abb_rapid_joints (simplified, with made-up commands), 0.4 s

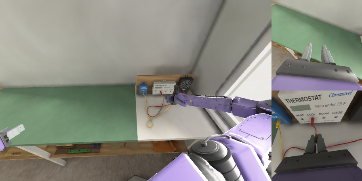R joints 37 105 114 115 26 29 67, 483 -545 84, 71 -21 -67, -29 -96 -1, 11. L joints 107 95 81 133 48 54 25, 527 317 281, 84 -17 -52, -20 -98 0, 34. Torso joints 734. Base. Head -29 41. Camera 124 -41 658, 66 -36 -66, -48 -88 0
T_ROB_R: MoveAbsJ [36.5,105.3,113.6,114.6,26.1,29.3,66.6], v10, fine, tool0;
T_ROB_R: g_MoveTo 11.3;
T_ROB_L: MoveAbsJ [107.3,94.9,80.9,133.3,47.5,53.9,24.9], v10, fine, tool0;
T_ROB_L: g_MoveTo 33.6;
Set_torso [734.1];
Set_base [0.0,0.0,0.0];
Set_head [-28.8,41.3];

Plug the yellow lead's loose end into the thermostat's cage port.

T_ROB_R: MoveAbsJ [35.9,101.4,115.2,101.4,33.9,29.7,61.4], v200, fine, tool0;
T_ROB_R: g_MoveTo 0.0;
T_ROB_L: MoveAbsJ [107.3,94.9,80.8,133.3,47.4,53.8,24.9], v10, fine, tool0;
Set_base [0.2,0.0,0.0];
Set_head [-28.7,41.3];
